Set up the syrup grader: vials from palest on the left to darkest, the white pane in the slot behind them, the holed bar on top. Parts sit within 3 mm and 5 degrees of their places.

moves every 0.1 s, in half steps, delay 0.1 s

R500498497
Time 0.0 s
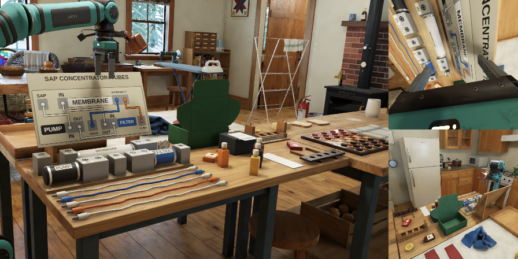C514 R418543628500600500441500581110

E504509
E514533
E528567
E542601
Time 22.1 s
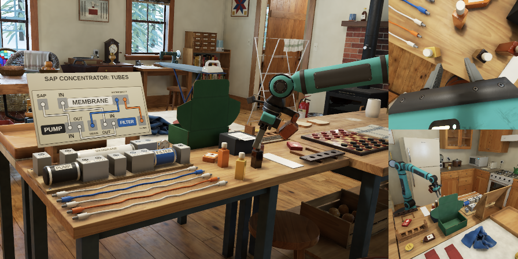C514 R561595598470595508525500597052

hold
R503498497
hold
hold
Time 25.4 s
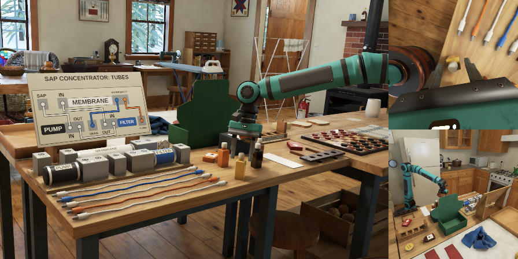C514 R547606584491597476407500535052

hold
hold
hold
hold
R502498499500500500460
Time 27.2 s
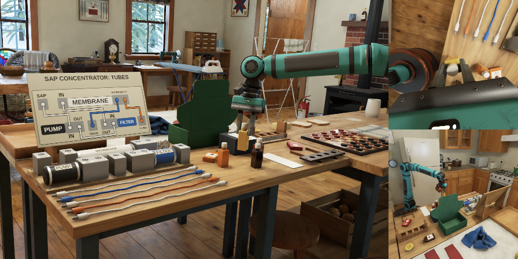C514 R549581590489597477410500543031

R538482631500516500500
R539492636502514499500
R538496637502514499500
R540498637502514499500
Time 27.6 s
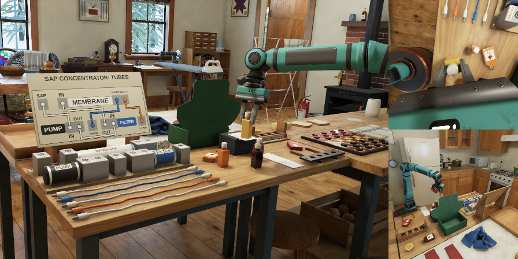C514 R554577611487596477414501551031

R540500637500514500500
R540498639501514502500
R540498637501514502500
R539498639503514500500
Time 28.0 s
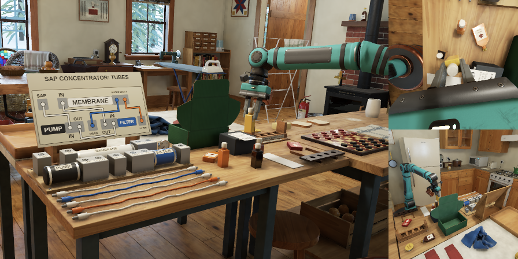C514 R560577633485596478418501558031

R539498638502514499500
R540498638502512499500
R540498637500512500500
R541498637500514500500
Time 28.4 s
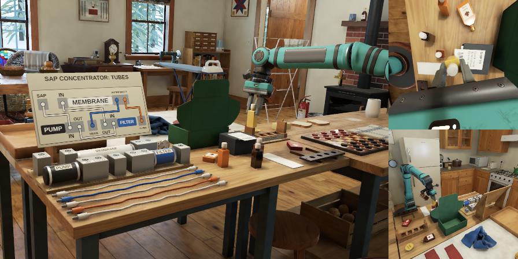C514 R566577656484597480423500564031

R538498638500514500500
R538498637501514499500
R539498636501514499500
R540498637503514500500
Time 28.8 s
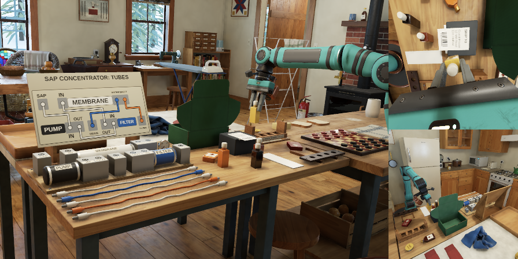C514 R572577678482597481428501569031

R538508634501514501500
R538522631501516501500
R533548615500516500500
R528576589500516500500
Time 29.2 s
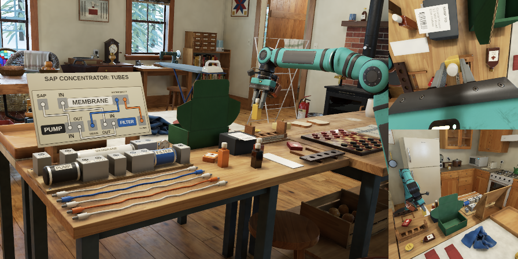C514 R578578700481597483434500575031

R519588558500514500500
R512580530
R506554512
R503530502
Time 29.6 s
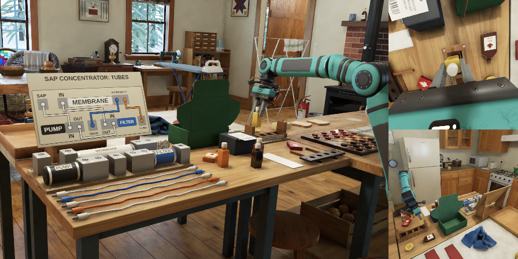C514 R581591712480597484440501580031

hold
hold
hold
hold
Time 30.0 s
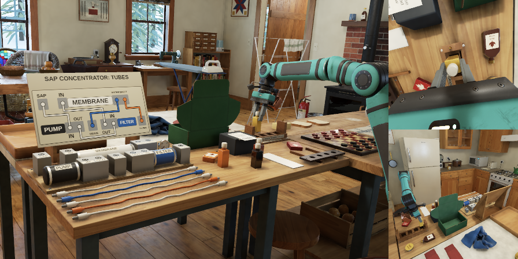C514 R581596713480597484440500580031

R501512498
R501526498
R501534498
R501528498
R503522500
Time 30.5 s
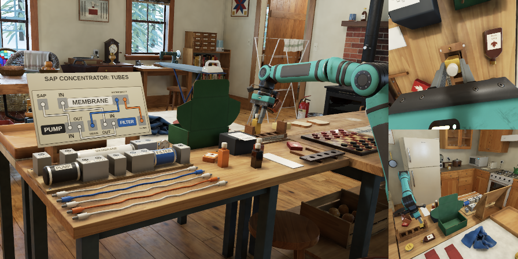C514 R581599713480597484440500580031

R503520500
R503520500
R503520500
R502514497
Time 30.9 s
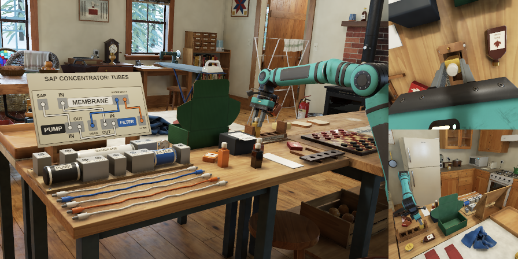C514 R581603713480597484440500580031

R502506497500502500500
hold
R503498500
hold
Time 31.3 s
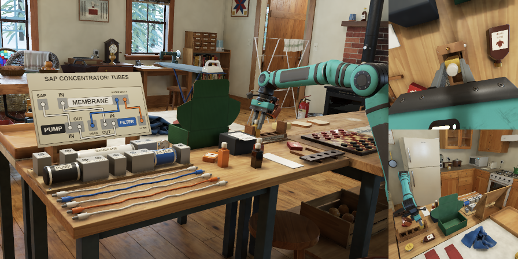C514 R581606713480597484441501581031

hold
hold
R501496498502500501521
hold
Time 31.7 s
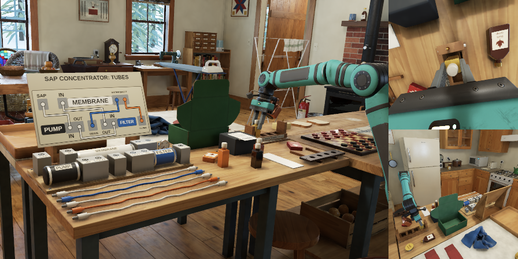C514 R581606713480597484441501581031

hold
R503498500500500500500
R503494500
R503474500
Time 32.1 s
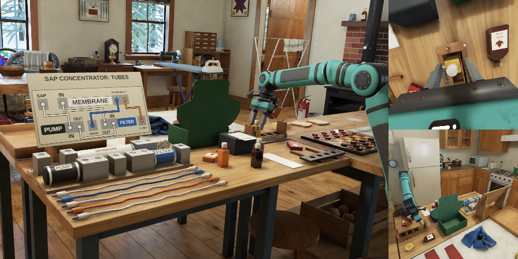C514 R581606713479597485441500581052

R502446497
R498414489501500498500
R490394473502502497500
R474404441504502495500
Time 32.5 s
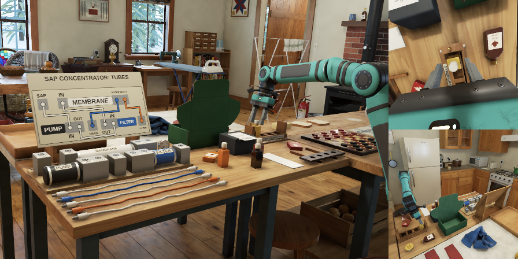C514 R581597712480597485441500581052

R460430409505504494500
R448462384506504492500
R443482373506504492500
R440490370505504493500
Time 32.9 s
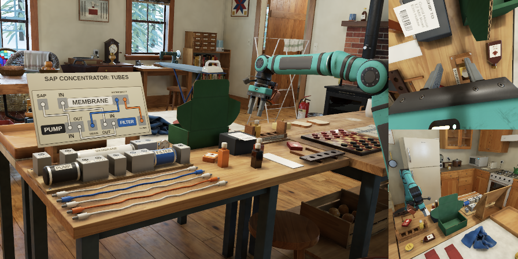C514 R574587698483598488443500582052

R441496368505504493500
R440498369505504493500
R442498369504504493500
R441496369504504493500
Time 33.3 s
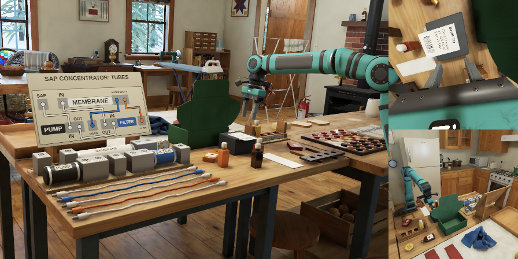C514 R564586677487599491445500583052

R441496368504504493500
R440496368504504493500
R440496368503504495500
R441498370503506495500
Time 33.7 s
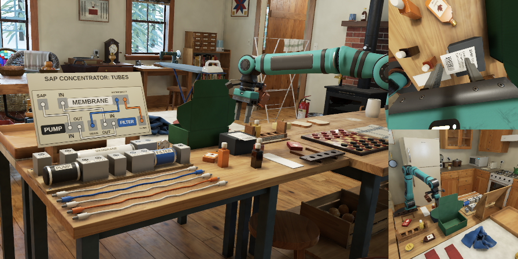C514 R554586656491599495447500585052

R441498368503506495500
R443498368504504493500
R441500369504504493500
R444514374504504493500
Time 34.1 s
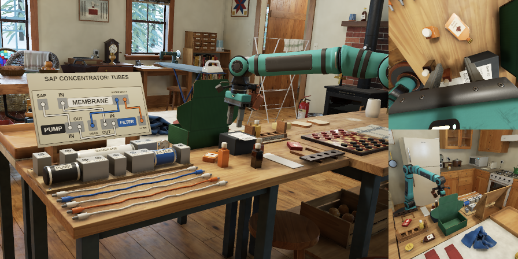C514 R544586635495600497449500586052

R450528385504504493500
R462540413504504493500
R478542446
R491532475
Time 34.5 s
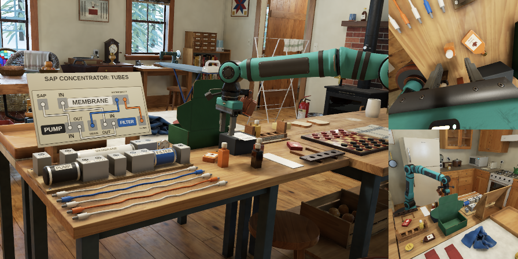C514 R536591618499600500451499587052

hold
hold
R501498498
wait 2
R501518498498500499500
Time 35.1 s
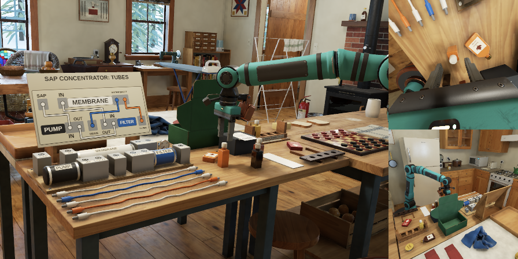C514 R535595616500600500452500587052

R501540498
R501560498
R503566499
R503558499
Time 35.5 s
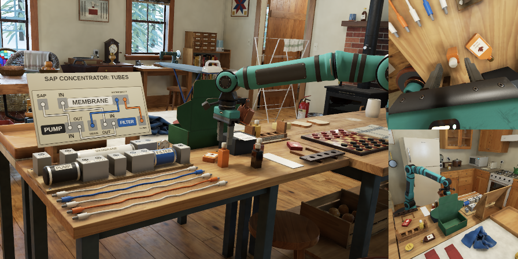C514 R535600616500600500452500587052

R503546499
R503528499
hold
hold
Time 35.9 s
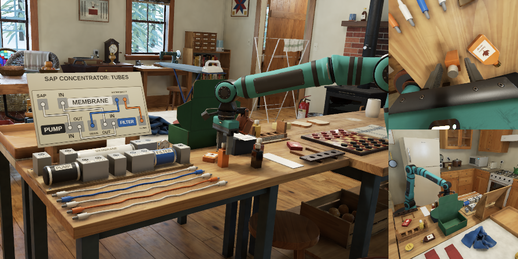C514 R535609616500600499452501587052

hold
R501498498
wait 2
R503498499500502500460
R503498499500502500460
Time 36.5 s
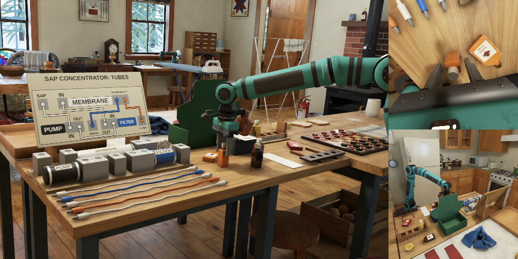C514 R535609616500600500452501587052

R503498499500500500460
R503496499500500500468
R503494499
R503474499
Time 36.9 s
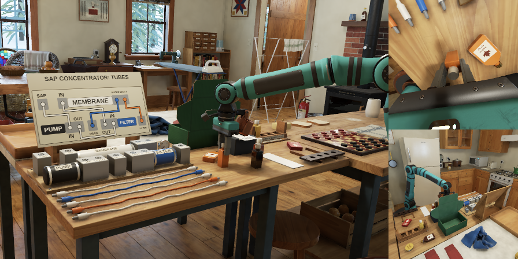C514 R535609616500600500452501588031

R503448499
R503410499
R504382502500498500500
R511368513
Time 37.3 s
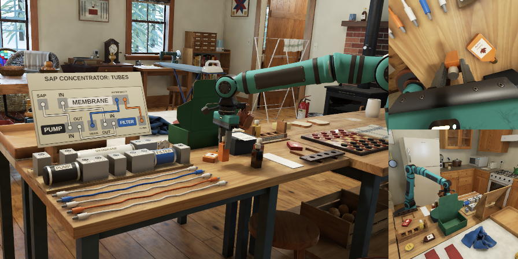C514 R535601616500600499452501588031

R519368531500496500500
R536390559500496500500
R550418587502494501500
R560450608
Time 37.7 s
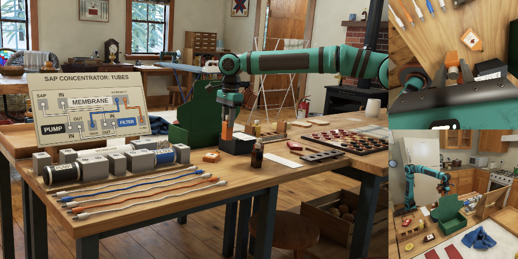C514 R538582622500600499450501587031

R568474618502496501500
R569488622
R571496624500496500500
R570496624
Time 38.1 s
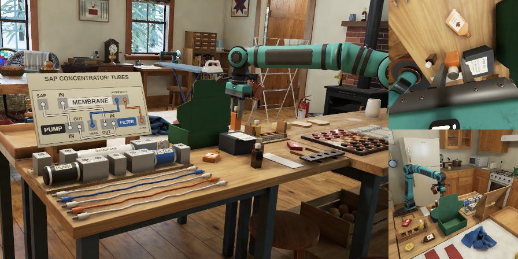C514 R548577641500600500448500586031

R570496624
R572496624503498499500
R571498624503496499500
R571498624
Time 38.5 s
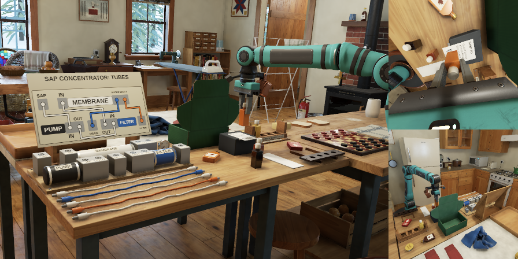C514 R559577661500600499447500585031

R570498625500496500500
R570496624
R570496624500496500500
R571496625
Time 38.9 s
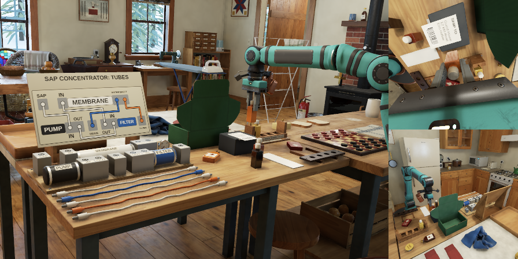C514 R570577681500600499445501584031

R571496626
R571498624503498499500
R570500622503496499500
R568510618
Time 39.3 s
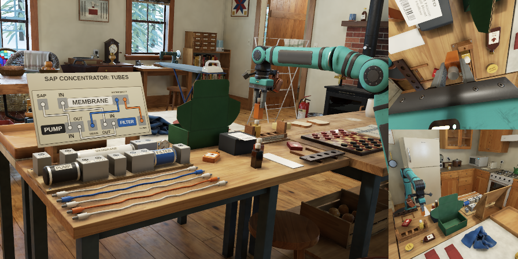C514 R581577702500600500444500583031

R564526609500496500500
R548560582
R532586552500496500500
R515592523
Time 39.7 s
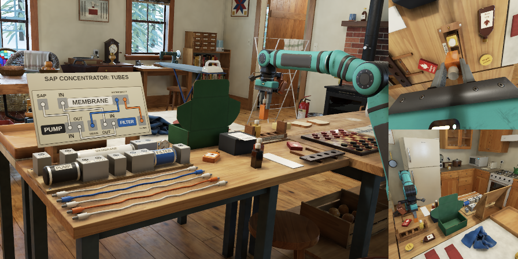C514 R590583718500600499442501582031

R509574509
R504544501
hold
hold
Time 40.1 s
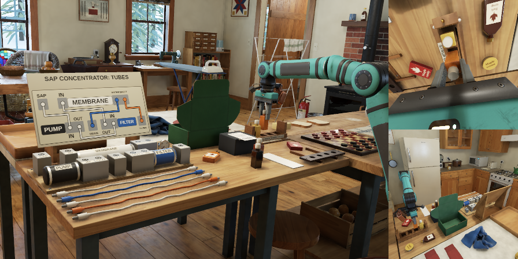C514 R591595720500600500441500581031

hold
R503496500
hold
R503504500
R503520500
R502532501
R502532501
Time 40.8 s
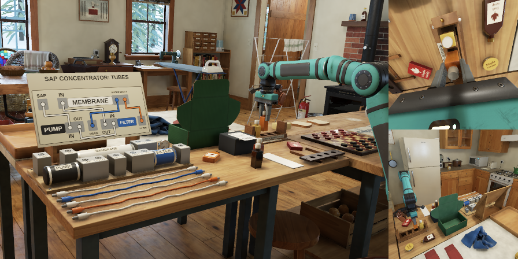C514 R591597720500600500441500581031

R502526501
R503520500
R502520497
R502522497
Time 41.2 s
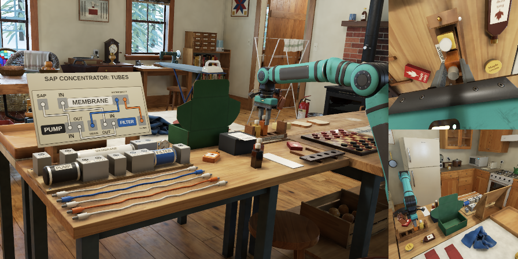C514 R591602721500600500441500581031

R501518498
R503510500
hold
hold
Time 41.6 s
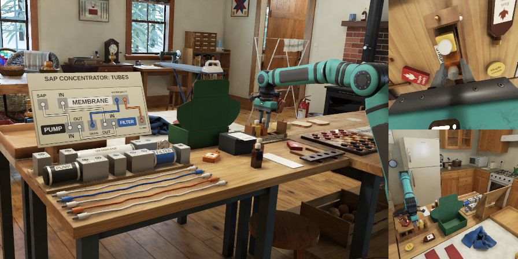C514 R591606721500600500441500581031

hold
R501498498502500501521
hold
hold
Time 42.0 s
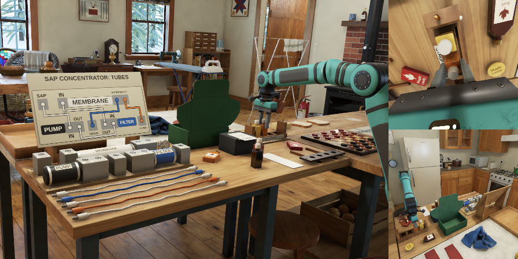C514 R591606721500600500441500581043

R503498500500500500500
R503494500
R503474500
R502448497
R499414487
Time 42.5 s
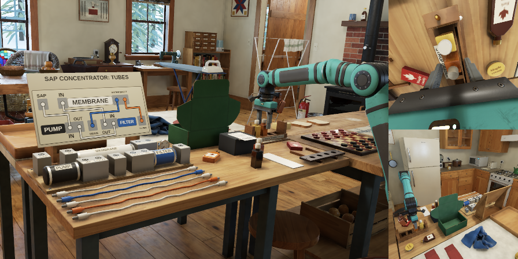C514 R591605721500600500441500581052

R496394472
R489404437
R481430404
R473460377500502500500
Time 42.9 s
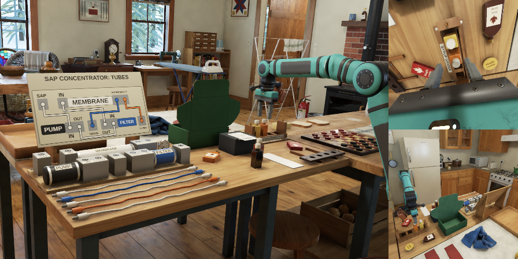C514 R590591717500600500441500581052

R470480364
R470492360
R471496359
R471498359
